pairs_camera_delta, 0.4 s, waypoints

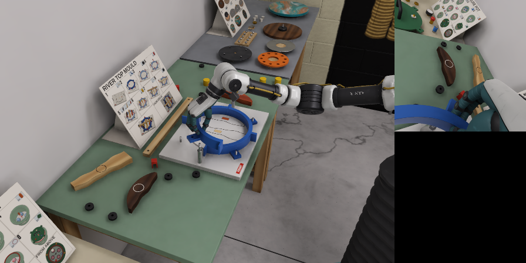R 10 -8 1309, 1 79 61, -92 24 -31, 10, tips 15 34 124, 24 58 125, 7 59 125, -10 43 55, -22 42 50. Base. Camera 970, -1 -79 -61

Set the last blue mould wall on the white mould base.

position x=+0 y=-1 z=+1 rotation rx=+0.0 ry=+0.0 rz=+0.0 grip=-10 thumb thumb_x=+3 thumb_y=+22 thumb_z=-9 index index_x=-2 index_y=-13 index_z=-5 middle middle_x=-1 middle_y=-9 middle_z=-4 ring ring_x=+0 ring_y=-1 ring_z=+0 little little_x=+0 little_y=+0 little_z=+0 | base forward=+0 left=-79 turn_left=-0.2
